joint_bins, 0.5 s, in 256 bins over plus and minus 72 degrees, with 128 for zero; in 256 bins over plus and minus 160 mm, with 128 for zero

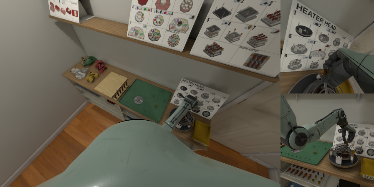R joints 51 17 90 -12 -72 20, 446 -495 1011, 0 0 -100, 33 -94 0, 17, tips 20 37 148, 30 74 150, 8 73 150, -14 52 68. Torso joints 839. Base. Camera 100 -7 1807, 56 -5 -83, -10 -100 0

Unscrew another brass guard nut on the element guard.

143 132 122 175 127 53 4 128 128 128 128 128 128 128 128 128 128 128 128 128 128 128 128
